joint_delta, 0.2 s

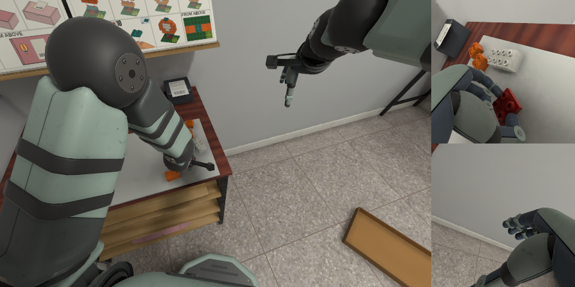R joints 154 14 41 96 46 -22 -11, 550 -117 1104, 0 0 -100, 100 0 0, 81, tips 13 -10 103, 18 89 104, 3 90 105, -11 90 102. L joints 136 -9 16 126 22 24 29, 462 145 832, -1 0 -100, -98 -17 1, 16, tips 14 -20 91, 14 -60 91, 5 -37 53, -8 -35 48. Torso joints 673. Base. Camera 129 9 1398, 60 8 -79, 14 -99 0

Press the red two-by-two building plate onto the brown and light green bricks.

R499500500499500500500500 L545527472544532469574485t501488495i502512495m500500500r500500500 B500500500
